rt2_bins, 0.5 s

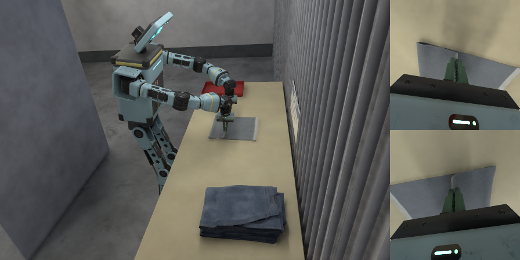R 553 -120 65, -5 0 -100, -100 -3 5, 3. L 554 138 62, -6 0 -100, 100 -1 -6, 4. Base. Camera 782 -1735 1127, -22 81 -54, 97 20 -10

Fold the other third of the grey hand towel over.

0 138 128 106 127 136 128 247 137 128 106 129 138 128 246 128 128 128
